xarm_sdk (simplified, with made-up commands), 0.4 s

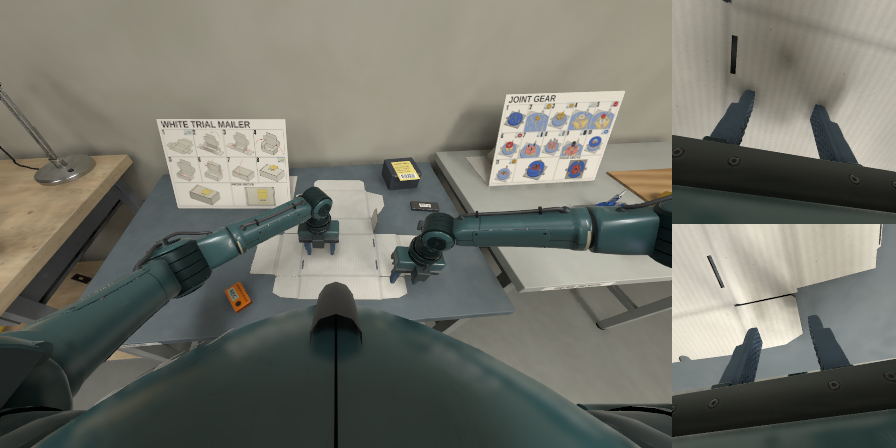R 382 -184 42, 0 10 -99, -1 -99 -10, 50. L 491 47 15, 0 0 -100, -1 -100 0, 60. Base. Head 0 50. Camera 104 0 602, 65 0 -76, 0 -100 0
right.set_servo_cartesian([382.1, -184.0, 41.7, -174.0, 0.0, -0.7])
right.set_gripper_position(386)
left.set_servo_cartesian([491.3, 47.4, 14.8, -179.9, 0.0, -0.4])
left.set_gripper_position(463)
base.move(0.0, 0.0, 0.0)
head.move(0.0, 49.9)

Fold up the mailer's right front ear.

right.set_servo_cartesian([385.2, -183.4, 40.6, -174.1, 0.3, -0.6])
left.set_servo_cartesian([490.3, 47.5, 3.8, -179.8, 0.3, -0.5])
left.set_gripper_position(465)
